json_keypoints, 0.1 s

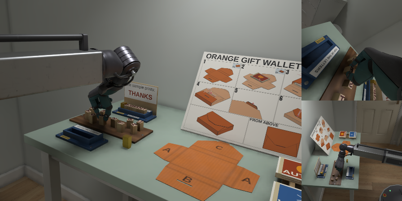R 757 -198 46, 20 -5 -98, 26 97 0, 0, tips 15 34 121, 16 63 122, 6 33 82, -8 30 74, -17 31 65. Base. Camera 82 -575 343, 91 29 -29, 31 -95 6
{"arm": {"points": [733.4, -191.8, 163.2, 754.5, -207.2, 45.7, 759.6, -187.9, 45.7], "thumb": [14.8, 33.7, 121.2], "index": [15.7, 62.8, 122.3], "middle": [6.3, 33.5, 81.6], "ring": [-8.3, 29.8, 73.6], "little": [-16.7, 30.9, 64.7]}, "base": [0.0, 0.0, 0.000]}

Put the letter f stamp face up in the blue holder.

{"arm": {"points": [728.2, -189.7, 188.3, 747.0, -208.0, 70.7, 754.9, -189.2, 70.8], "thumb": [20.1, 68.3, 101.6], "index": [23.2, 24.6, 104.3], "middle": [6.8, 32.5, 77.6], "ring": [-8.3, 28.8, 69.7], "little": [-15.7, 29.9, 60.8]}}
